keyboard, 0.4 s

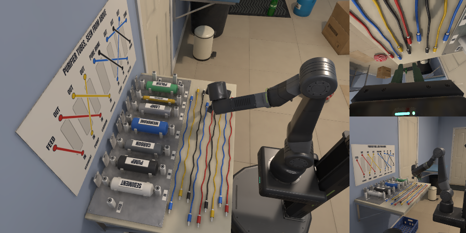R 220 897 834, 20 75 62, -93 -5 37, 25. Base. Camera 999, 0 79 61, 100 0 0

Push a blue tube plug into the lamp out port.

> a40 f41 i3 q8 l4
